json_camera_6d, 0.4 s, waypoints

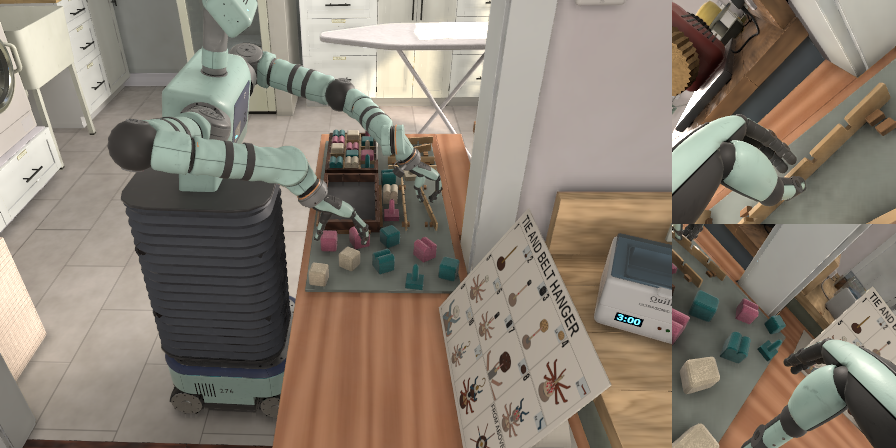R 10 28 1199, 2 82 57, 100 2 -8, 81, tips 13 -10 103, 18 89 104, 3 90 105. L 248 -70 1523, 2 82 57, -99 8 -7, 15, tips 13 -26 104, 18 -53 105, 4 -53 105. Base. Camera 849, -3 -82 -57
{"right": {"position": [0.010, 0.028, 1.199], "rotation": [0.076, -0.569, 0.819, 0.997, 0.025, -0.076], "gripper": 0.081, "thumb": [0.013, -0.010, 0.103], "index": [0.018, 0.089, 0.104], "middle": [0.003, 0.090, 0.105]}, "left": {"position": [0.248, -0.070, 1.523], "rotation": [0.103, 0.561, -0.822, -0.994, 0.077, -0.073], "gripper": 0.015, "thumb": [0.013, -0.026, 0.104], "index": [0.018, -0.053, 0.105], "middle": [0.004, -0.053, 0.105]}, "base": [0.000, 0.000, 0.000]}

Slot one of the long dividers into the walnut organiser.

{"right": {"position": [0.010, 0.028, 1.199], "rotation": [0.076, -0.568, 0.819, 0.997, 0.025, -0.076], "gripper": 0.081, "thumb": [0.013, -0.010, 0.103], "index": [0.018, 0.089, 0.104], "middle": [0.003, 0.090, 0.105]}, "left": {"position": [0.248, -0.066, 1.527], "rotation": [0.103, 0.561, -0.821, -0.994, 0.077, -0.072], "gripper": 0.001, "thumb": [0.013, -0.033, 0.104], "index": [0.018, -0.046, 0.105], "middle": [0.004, -0.045, 0.105]}, "base": [0.000, 0.000, 0.000]}
